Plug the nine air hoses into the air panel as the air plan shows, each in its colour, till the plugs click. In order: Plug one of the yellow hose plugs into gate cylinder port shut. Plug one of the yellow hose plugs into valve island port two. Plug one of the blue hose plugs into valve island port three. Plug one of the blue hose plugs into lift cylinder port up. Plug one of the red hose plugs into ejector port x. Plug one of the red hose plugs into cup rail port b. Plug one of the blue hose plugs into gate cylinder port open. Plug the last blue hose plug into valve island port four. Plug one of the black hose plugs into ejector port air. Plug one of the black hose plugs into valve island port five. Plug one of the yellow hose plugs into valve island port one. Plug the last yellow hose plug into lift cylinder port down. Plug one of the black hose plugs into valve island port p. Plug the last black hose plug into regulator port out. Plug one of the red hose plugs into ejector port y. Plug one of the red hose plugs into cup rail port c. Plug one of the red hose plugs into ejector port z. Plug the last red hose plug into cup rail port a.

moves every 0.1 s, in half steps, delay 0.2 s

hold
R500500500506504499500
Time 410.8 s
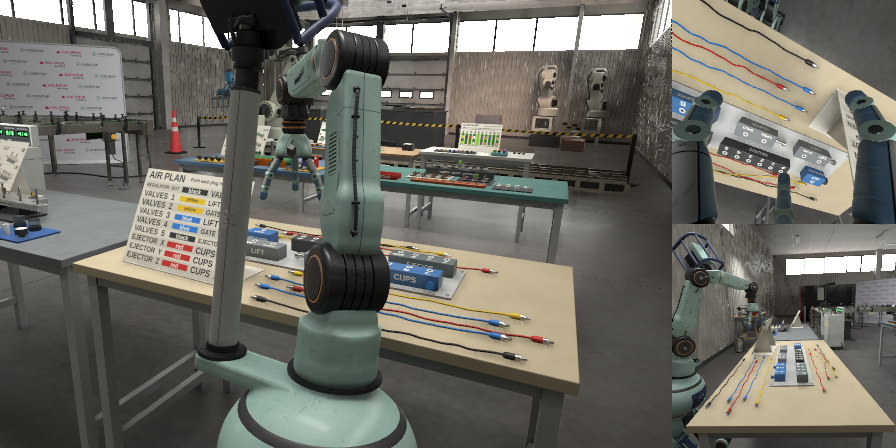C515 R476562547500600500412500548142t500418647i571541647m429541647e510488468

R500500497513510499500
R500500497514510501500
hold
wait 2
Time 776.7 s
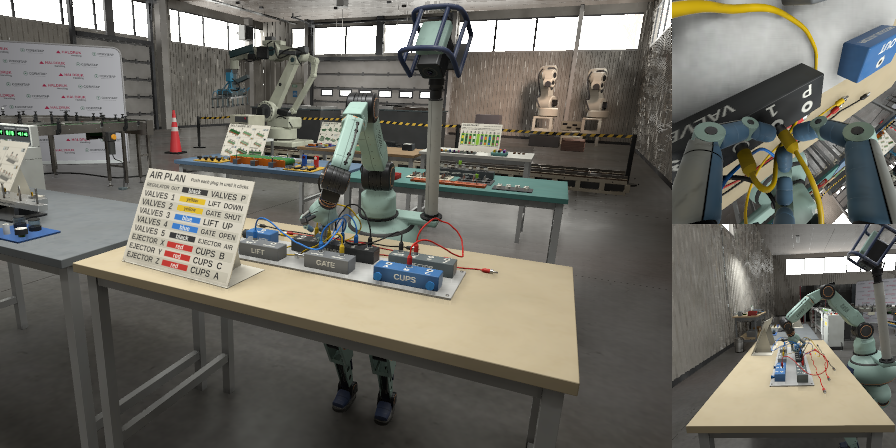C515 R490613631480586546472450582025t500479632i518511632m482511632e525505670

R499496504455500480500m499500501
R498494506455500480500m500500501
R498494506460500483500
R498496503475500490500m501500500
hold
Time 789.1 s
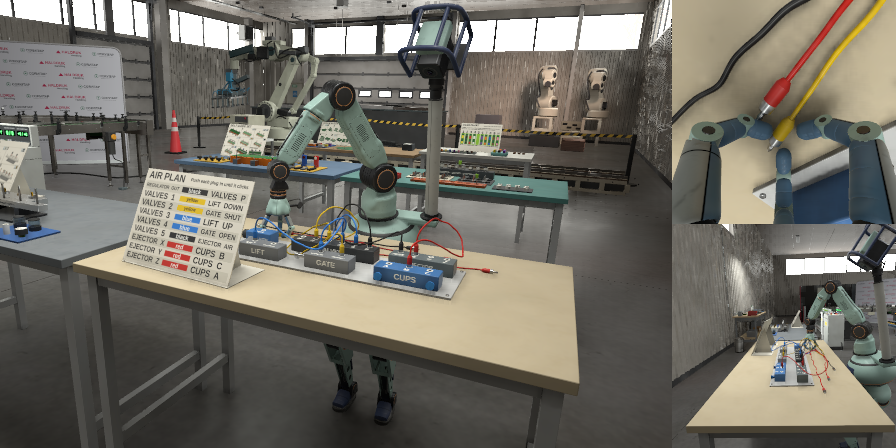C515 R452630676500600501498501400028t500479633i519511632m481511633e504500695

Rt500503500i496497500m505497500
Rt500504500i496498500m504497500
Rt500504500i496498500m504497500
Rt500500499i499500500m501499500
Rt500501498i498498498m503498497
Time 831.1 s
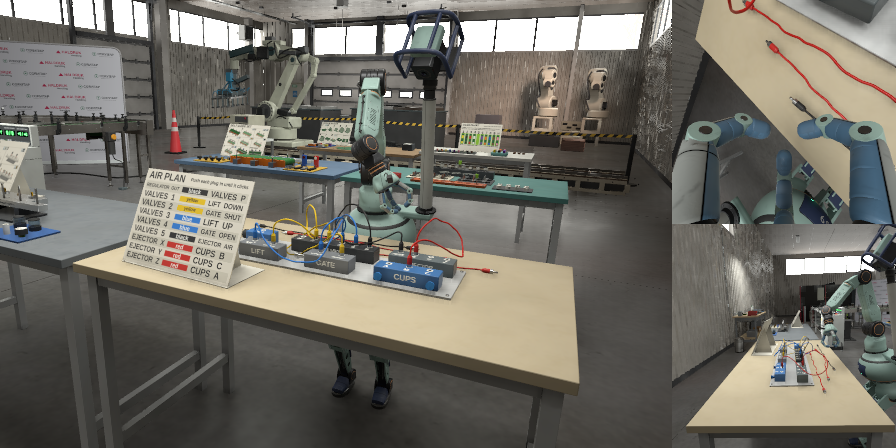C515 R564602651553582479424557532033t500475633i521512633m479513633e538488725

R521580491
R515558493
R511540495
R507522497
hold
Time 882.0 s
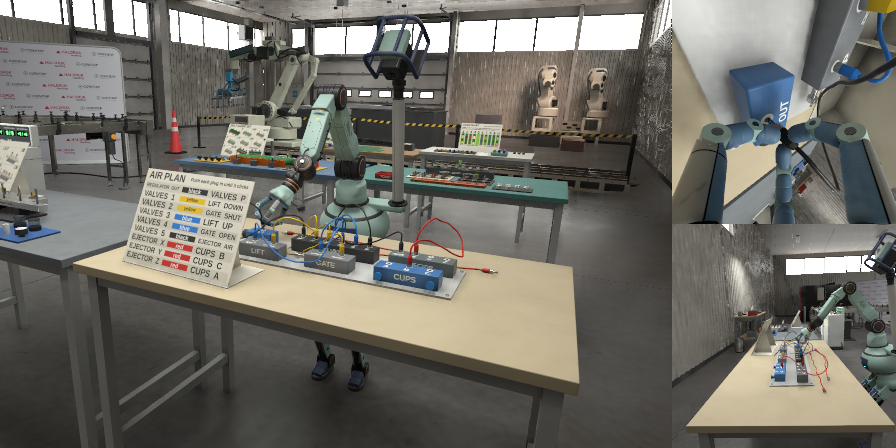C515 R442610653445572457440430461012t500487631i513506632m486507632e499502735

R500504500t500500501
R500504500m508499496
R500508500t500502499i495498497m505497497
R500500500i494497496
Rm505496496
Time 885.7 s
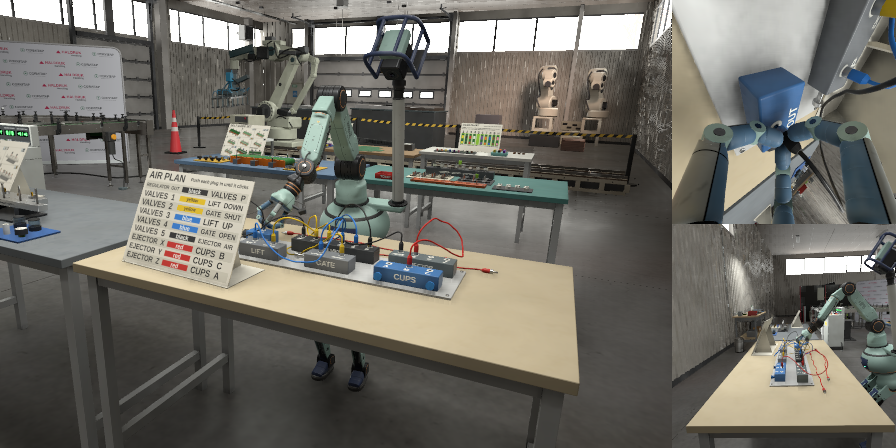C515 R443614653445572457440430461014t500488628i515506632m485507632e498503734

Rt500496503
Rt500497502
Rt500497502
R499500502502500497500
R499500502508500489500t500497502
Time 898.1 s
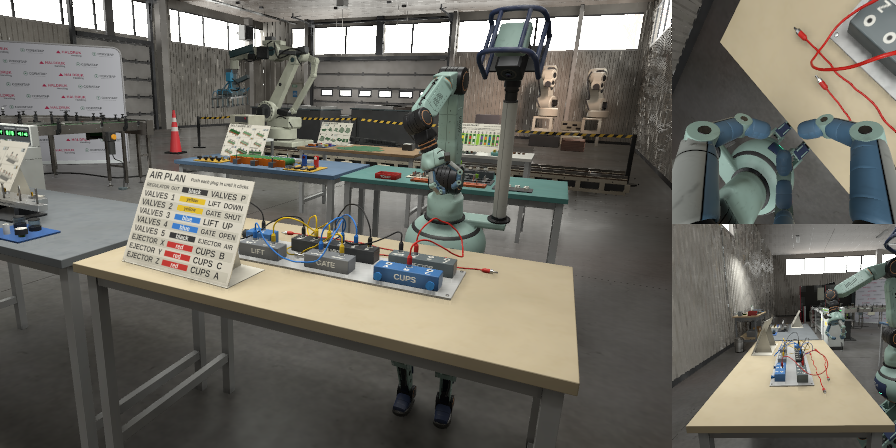C515 R601580639547587486416549523033t500475633i521512632m479512632e612484713

R505608506496518492500
R500594500
R496588492500502500500
R492584480
R485568457
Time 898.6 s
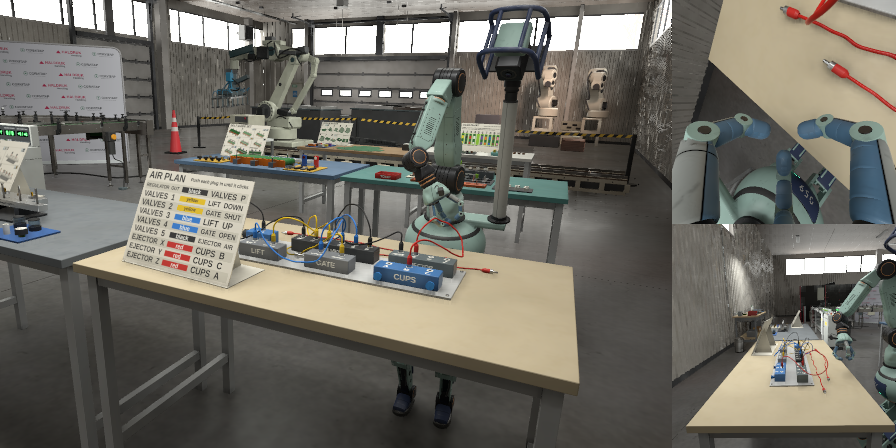C515 R605608642552582476426557535033t500475633i521512632m479512632e601488696

R477548434
R475524425
R476508428497502500500
R481500444
R486500458
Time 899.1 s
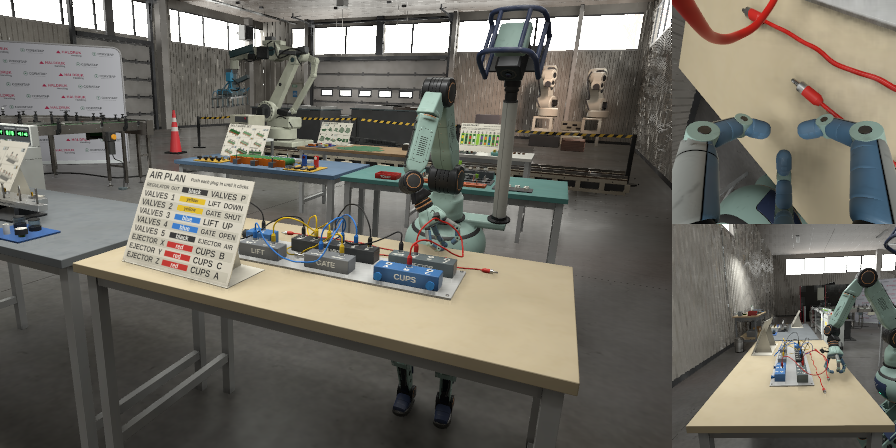C515 R600622627552582476426557535033t500475633i521513632m479512632e591497679

R492500477
hold
R500498500500500500500
hold
hold
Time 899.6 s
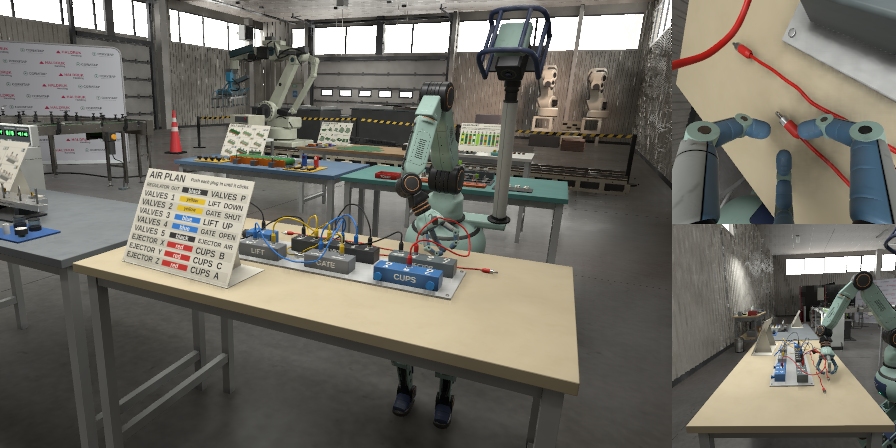C515 R597622619552582475426557535033t500475633i521513632m479512632e590499676

hold
hold
R500502500t500503499i498499499m502499499
R503506500500502500500t500508497i492495496m508495496
R504510498500504500500t500503499i497498499m503499499
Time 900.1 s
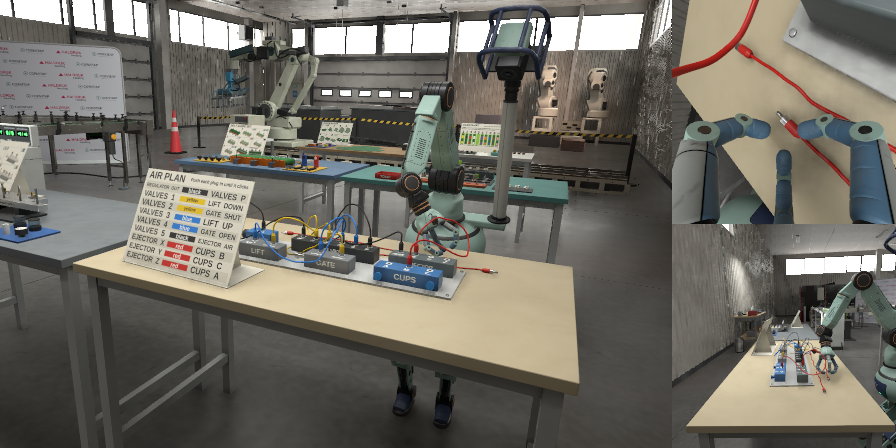C515 R597622619552582475426557535033t500475633i521512632m479512632e590499676

R504512498500506500500t500507497i492495495m508495495
R502512497t500500501i499499500m501499500
R502510497500504500500t500504498i493496497m507496497
R504510498500504500500t500496503i504503504m496503504
R504510498499504502500t500496502
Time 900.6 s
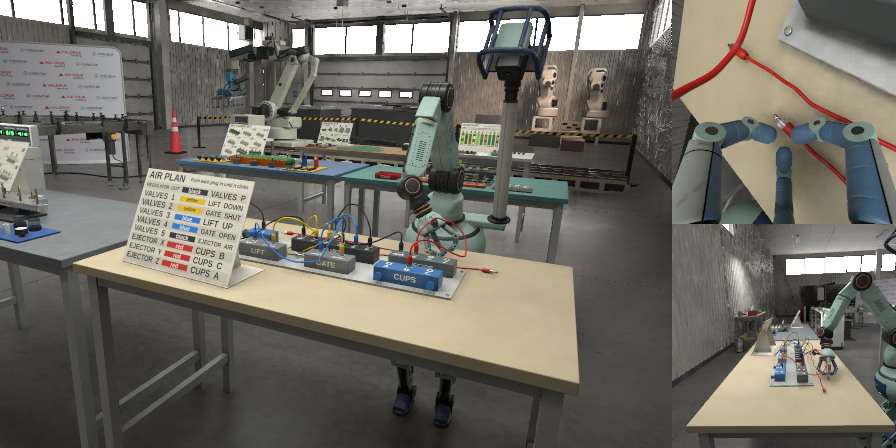C515 R598625619551582474427557538018t500482630i514508629m486508629e590500675

R503508500499504502500
R504504505
R506500509
R506500509
R506500509
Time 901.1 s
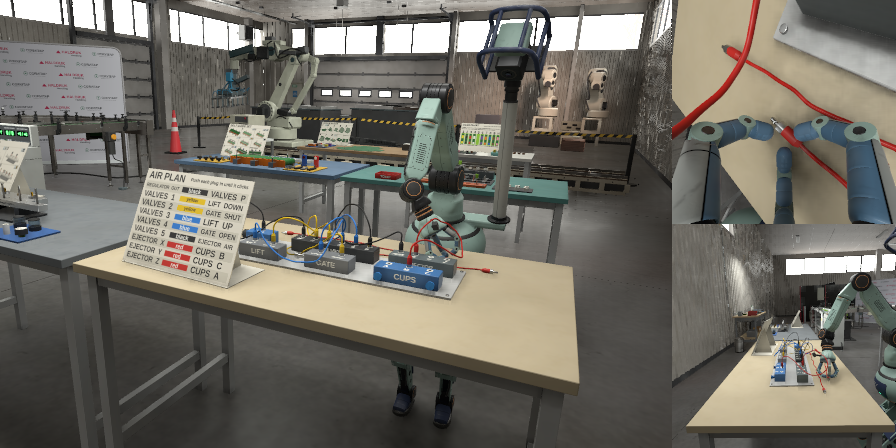C515 R599627619550582472428557540026t500479632i518511632m482511632e590500675

R505500511
R503502507
R498504499
R497506493
R498508496
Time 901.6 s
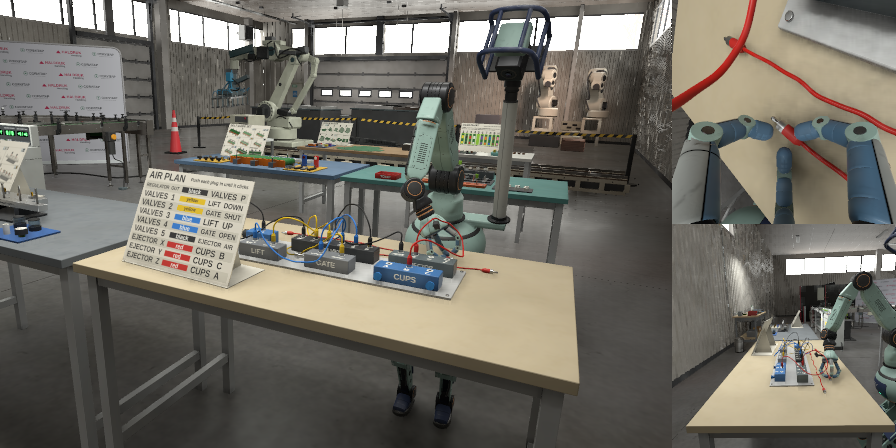C515 R600627621550582472428557540026t500479632i518511633m482511632e590500675

R500510500
R500510500
R500500500
hold
hold
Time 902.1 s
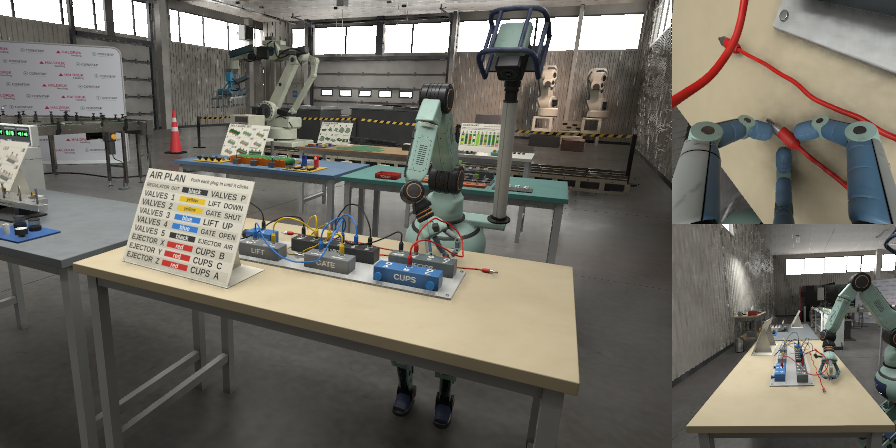C515 R599629621549582472428557540025t500479632i518510632m482509632e590501674

hold
Ri501500500
hold
R500500500t500506500i496498500m503498501
R498500499t500505500m504498500
Rt500505500i496498500m504498500
R497500498t500504500i496497500m505497500
R498500496i496497500
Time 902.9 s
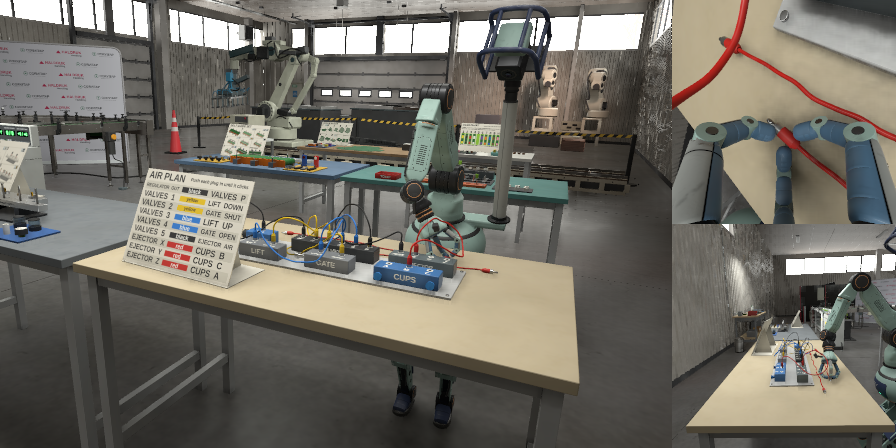C515 R599628620550582472428557540019t500483632i515509633m485509633e590501674

Rt500504500i496497500m500499500
R498500499t500500499i498500499m502499499
Rt500502498i496499496m505498496
R500502500t500503497i494498495m508497495
Ri495498496m506497496
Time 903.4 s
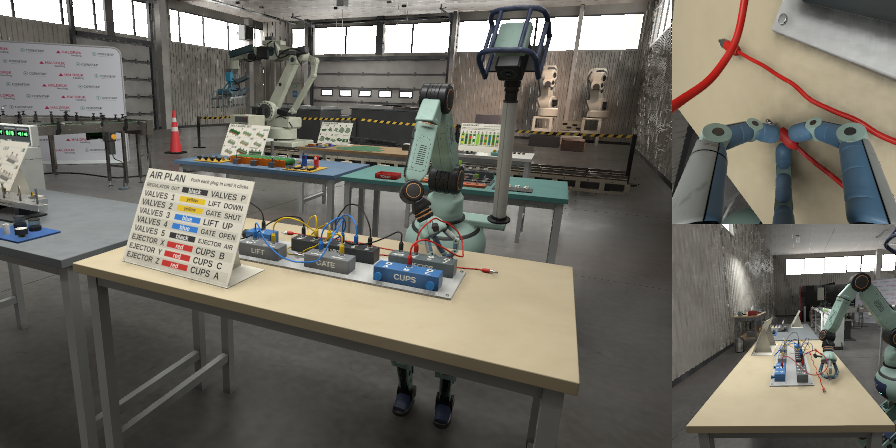C515 R599628620550582472428557540013t500486632i513507633m486507633e589501674

R500502500t500501499
hold
Rt500500501
Ri494498497m506498496
hold
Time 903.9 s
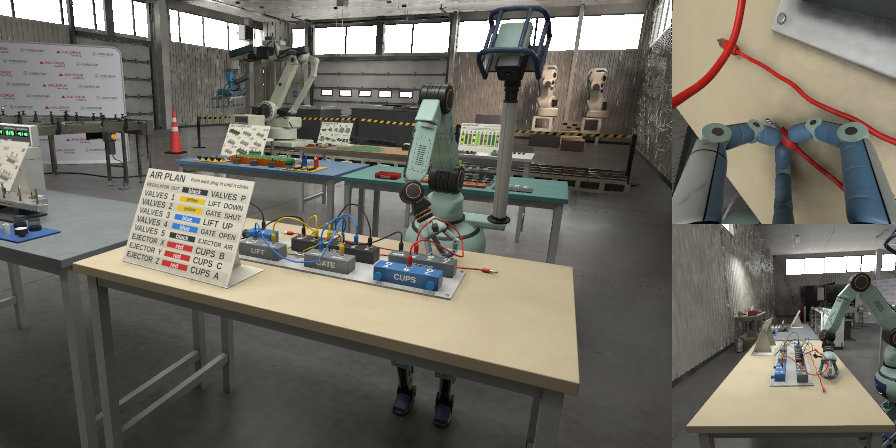C515 R599629620550582472428557540012t500488630i513506632m487506632e589501674

R500498500i494498496m507498496
R502490501
R506480505i493499496
R519472519500498500500t500501500
R533470536500496500500
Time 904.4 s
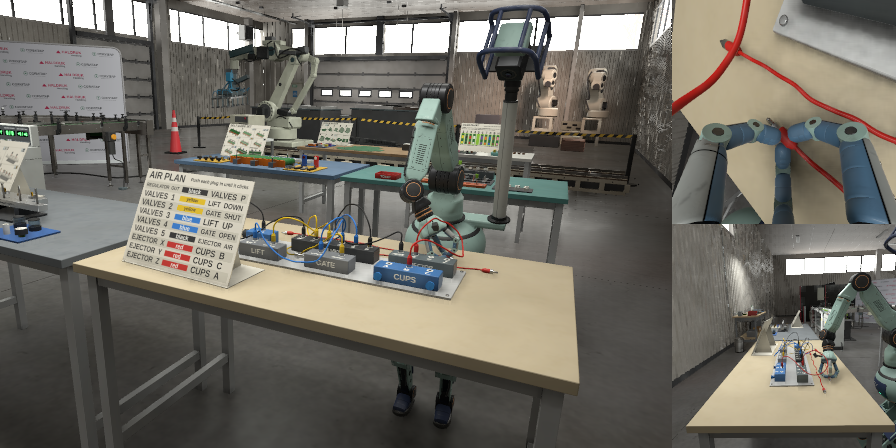C515 R599626620550582472428557540011t500488631i513506632m487506632e590500675

R550478551501492498500
R565488557501488498500
R580494546500484500500
R590496529501482498500i492498495m508498495
R596498510501482498500m509498495
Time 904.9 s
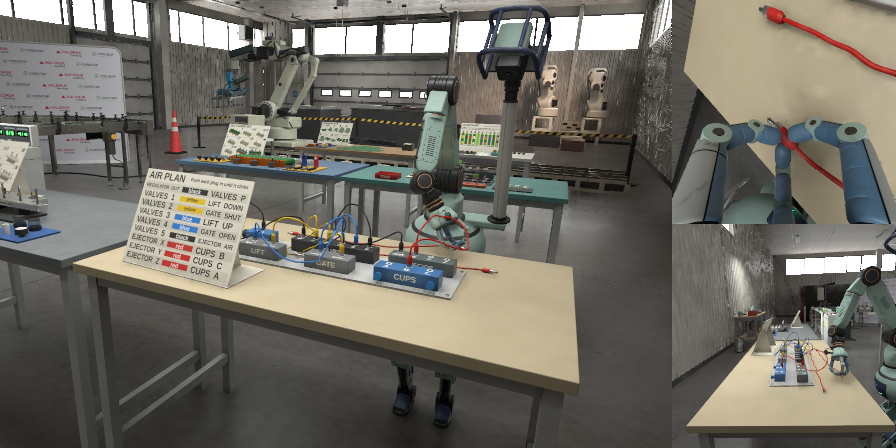C515 R614621633552582476425557533011t500488631i513506632m487506632e598493684

R601498497501482498500
R600498491501484498500
R591498490500486497500
R580498492
R565496493
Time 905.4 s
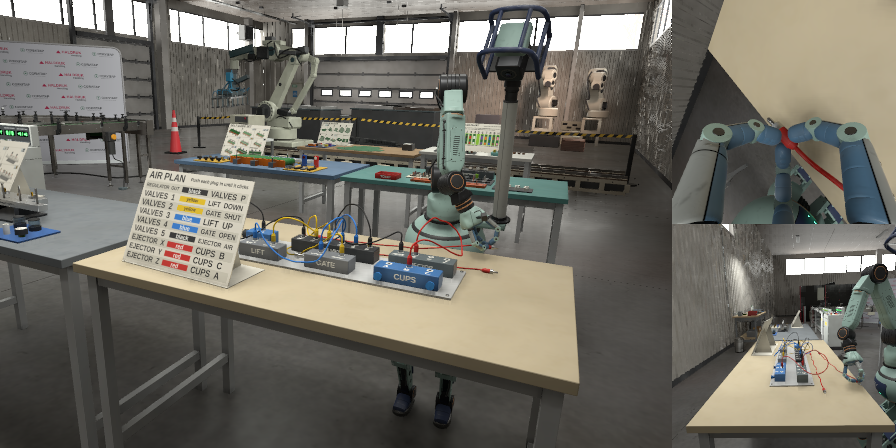C515 R641621633555582485421557522011t500488631i513506632m487506633e606492683

R538472495
R511442498
R500416500m509498494
R500398500500500500500
R498390499501500506500
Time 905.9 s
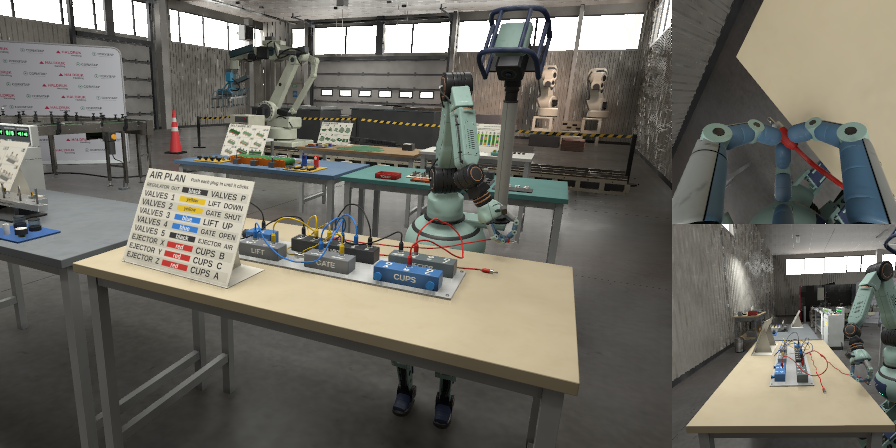C515 R650609632556582485421558521011t500488631i513506632m487506633e609488693

R495384496503500510500i491499495
R484386488506502519500
R466394478510504530500
R444412464513504537500
R425436450513504539500
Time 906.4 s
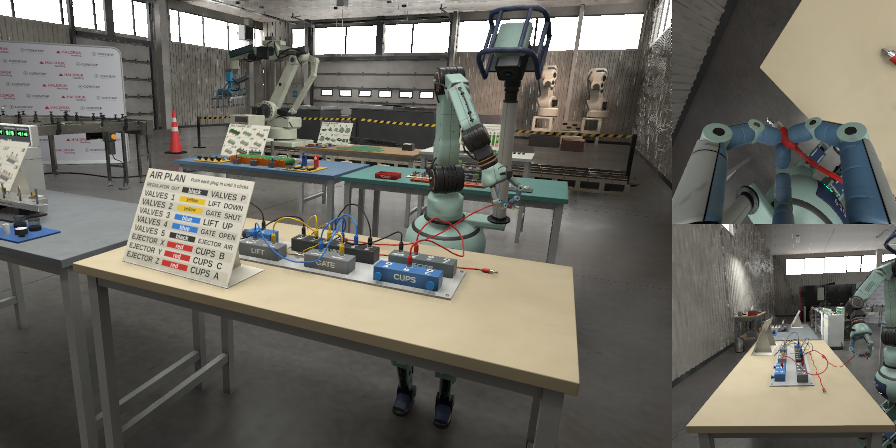C515 R646579630543589488414545524011t500488631i513506632m487506633e608484715

R412462444514506542500
R403482440515506548500
R403496437516506549500
R403502437516506549500
R401504438516506549500
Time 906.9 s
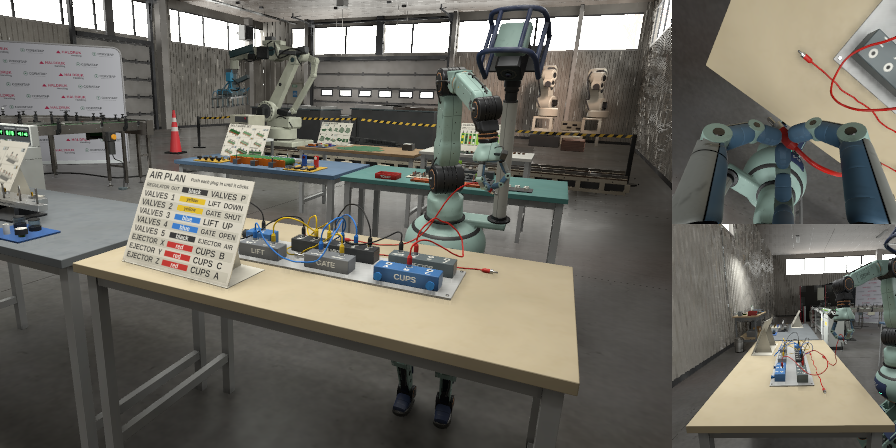C515 R621569616505600499406505533011t500488631i513506632m487506633e609486701

R401504438518506550500
R403510440518506547500m510499494
R406520439517506545500
R409540444518504543500
R419564448518504540500t500500501
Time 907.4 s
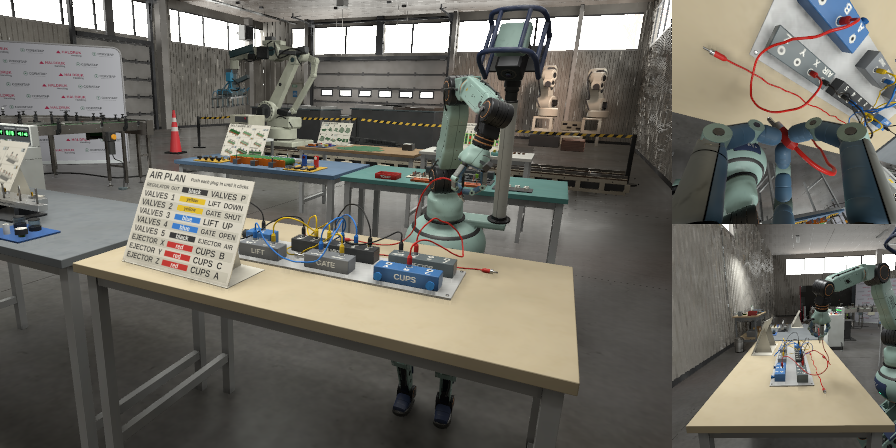C515 R593571600464592515415460536011t500488631i513506632m487506633e611496676

R439588461514504535500
R460606473512502528500
R481604486507500517500
R492594497
R497576500
